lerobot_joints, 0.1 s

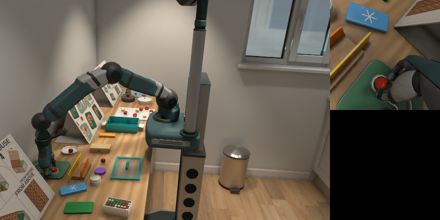R joints -35 56 71 53 -53, 545 312 894, -2 -60 -80, 3 80 -60, 4, tips 16 41 124, 16 76 108, 6 44 74. Torso joints 668. Base. Camera 31 1397 1621, 2 -93 -36, -100 -5 6
{"j1.pos": -34.5, "j2.pos": 55.8, "j3.pos": 70.9, "j4.pos": 53.3, "j5.pos": -53.4, "grip.pos": 4, "thumb_x.pos": 16.5, "thumb_y.pos": 41.3, "thumb_z.pos": 124.4, "index_x.pos": 16.2, "index_y.pos": 76.3, "index_z.pos": 107.7, "middle_x.pos": 6.1, "middle_y.pos": 43.6, "middle_z.pos": 74.0, "t1.pos": 668.0, "forward.pos": 0.0, "left.pos": 0.0, "turn_left.pos": 0.0}

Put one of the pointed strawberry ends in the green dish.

{"j1.pos": -34.5, "j2.pos": 55.8, "j3.pos": 70.9, "j4.pos": 53.3, "j5.pos": -53.4, "grip.pos": 7, "thumb_x.pos": 18.5, "thumb_y.pos": 32.3, "thumb_z.pos": 126.4, "index_x.pos": 16.2, "index_y.pos": 75.3, "index_z.pos": 107.7, "middle_x.pos": 6.1, "middle_y.pos": 43.6, "middle_z.pos": 73.3, "t1.pos": 667.9, "forward.pos": -0.1, "left.pos": 0.0, "turn_left.pos": 0.0}
